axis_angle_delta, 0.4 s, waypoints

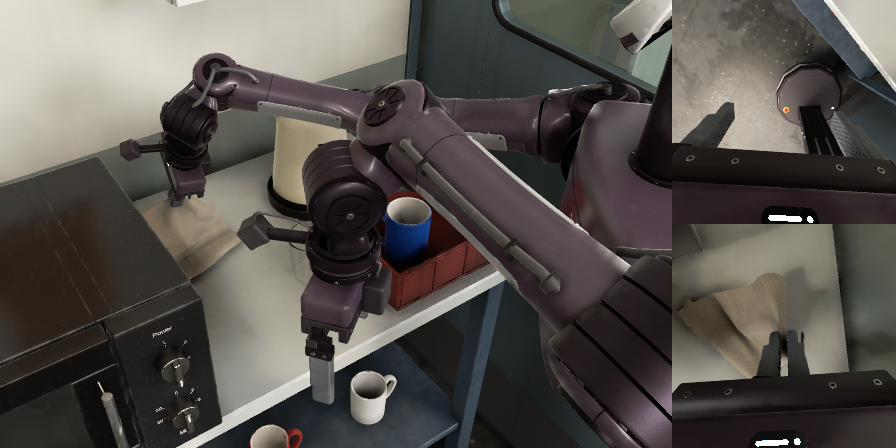R 743 -247 113, 33 -22 -92, 52 -77 38, 7. L 370 181 292, -1 0 -100, -13 -99 0, 110. Camera 288 661 866, 14 -76 -64, -98 -19 1

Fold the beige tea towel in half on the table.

right position: 0.0 0.1 -0.1; gripper: 0.5
left position: 0.0 0.0 0.0
